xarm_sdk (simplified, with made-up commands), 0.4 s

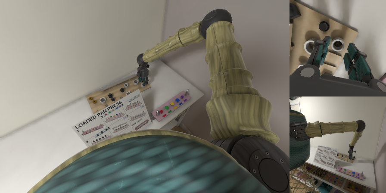R 803 -262 69, 0 0 -100, -94 -33 0, 47. Base. Head -20 54. Camera 119 -26 851, 55 -20 -81, -34 -94 0
arm.set_servo_cartesian([802.6, -261.9, 69.5, 180.0, -0.2, -70.5])
arm.set_gripper_position(353)
base.move(0.0, 0.0, 0.0)
head.move(-20.1, 54.3)

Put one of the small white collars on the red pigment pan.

arm.set_servo_cartesian([802.9, -261.8, 54.2, 180.0, -0.2, -70.5])
head.move(-20.2, 54.3)
